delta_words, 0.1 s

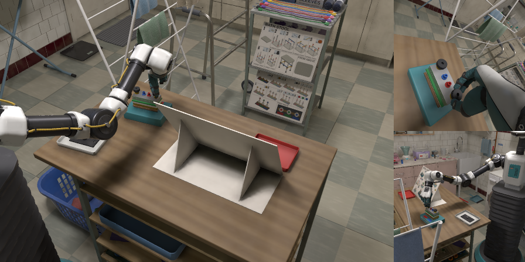R -167 865 1248, 1 100 -1, -25 1 97, 20, tips 16 29 124, 23 64 125, 6 64 124, -10 41 57, -21 40 52. Base. Camera 993, 0 65 76, 100 1 0

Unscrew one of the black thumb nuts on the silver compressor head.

R up 1 away 2 ccw 10 tipleft 1 close 14t500502500i500499500r500500500l501499500 B500500500
